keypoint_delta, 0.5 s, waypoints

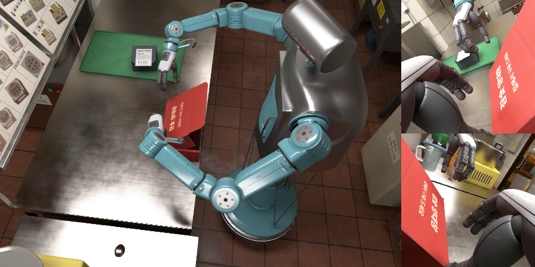R -79 1084 942, 15 92 -35, -52 -23 -82, 57, tips 15 11 124, 21 83 125, 4 83 125. L -96 1075 704, 15 95 29, 29 24 -93, 61, tips 15 -9 125, 21 -85 126, 4 -85 125. Base. Camera 2115, 4 84 54, 100 -4 0

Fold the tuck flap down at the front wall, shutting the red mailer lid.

R566536588514459392440467472t500498500i500501500m500501500 L558449534487507474456503502t500510500i500491500m500491500 B500500500
